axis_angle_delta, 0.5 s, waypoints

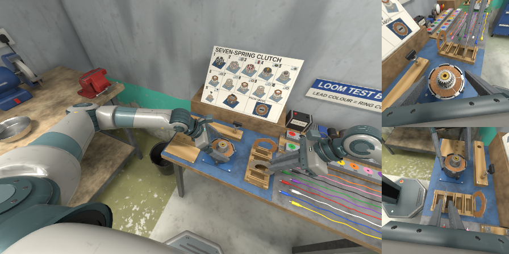R 509 -173 103, 4 50 -86, 100 -8 0, 18. L 549 31 73, 30 -64 -71, -90 -43 0, 123. Base. Camera 130 27 633, 63 24 -74, 35 -94 0

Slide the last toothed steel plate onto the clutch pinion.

right position: 0.1 0.5 -0.8; rotation: 0.29 0.96 0.03 0.1; gripper: 0.0
left position: 0.1 0.0 7.5; gripper: 11.7
base: 0.0 0.0 0.0
